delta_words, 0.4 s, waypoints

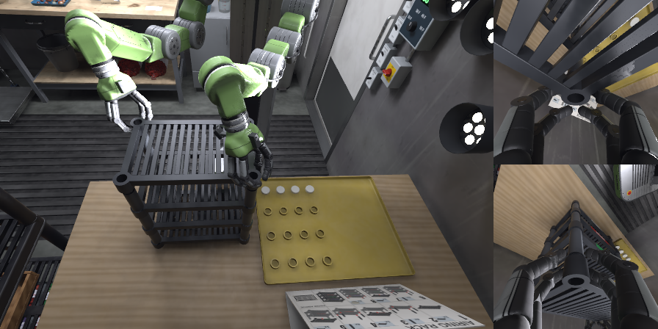R -294 538 555, 29 92 -25, 65 1 76, 28, tips 18 -22 147, 18 22 146, -18 25 147, -18 -25 147. L 59 521 363, 35 88 -30, 65 0 76, 36, tips 18 26 147, 18 -26 147, -18 -12 143, -18 12 143. Base. Camera 947, 5 79 61, 100 -7 0

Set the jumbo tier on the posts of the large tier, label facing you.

R right 1 down 11 tipaway 0 open 7t500496500i500503500m500465483r500535483 L down 11 tipaway 0 open 2t500502500i500498500m500501500r500499500 B500500500
